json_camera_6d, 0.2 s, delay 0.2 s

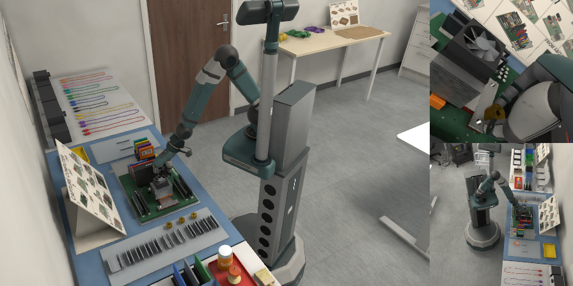R -230 151 1531, 1 82 57, -93 22 -30, 9, tips 14 30 125, 15 65 126, 6 44 74. Base. Camera 1064, -1 -82 -57
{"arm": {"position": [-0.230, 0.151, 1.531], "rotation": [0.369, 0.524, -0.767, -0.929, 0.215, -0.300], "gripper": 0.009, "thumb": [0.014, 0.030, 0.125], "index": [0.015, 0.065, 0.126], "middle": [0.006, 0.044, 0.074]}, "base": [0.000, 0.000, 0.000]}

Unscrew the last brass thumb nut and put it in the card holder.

{"arm": {"position": [-0.229, 0.116, 1.505], "rotation": [0.372, 0.525, -0.765, -0.928, 0.217, -0.302], "gripper": 0.000, "thumb": [0.016, 0.040, 0.122], "index": [0.017, 0.054, 0.123], "middle": [0.006, 0.044, 0.072]}, "base": [0.000, 0.000, 0.000]}
